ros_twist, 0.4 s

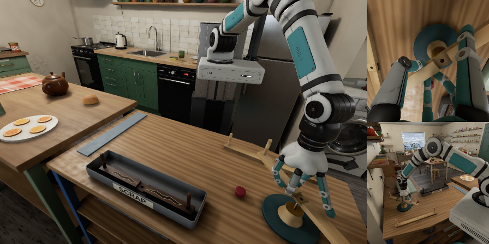R 663 221 100, 4 1 -100, 38 -92 0, 26, tips 0 -23 146, 97 -32 142, 13 16 146, -13 16 146, -89 -29 145. Camera 1040 -64 510, -85 -10 -52, -15 99 4

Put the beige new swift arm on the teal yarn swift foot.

twist: {linear: {x: 0.002, y: -0.004, z: -0.002}, angular: {x: 0.01, y: -0.01, z: 0.01}}
gripper: {position: 0.011}
thumb: {thumb_x: 0.000, thumb_y: 0.000, thumb_z: 0.000}
index: {index_x: 0.000, index_y: 0.000, index_z: 0.000}
middle: {middle_x: 0.000, middle_y: 0.000, middle_z: 0.000}
ring: {ring_x: 0.000, ring_y: 0.000, ring_z: 0.000}
little: {little_x: 0.000, little_y: 0.000, little_z: 0.000}
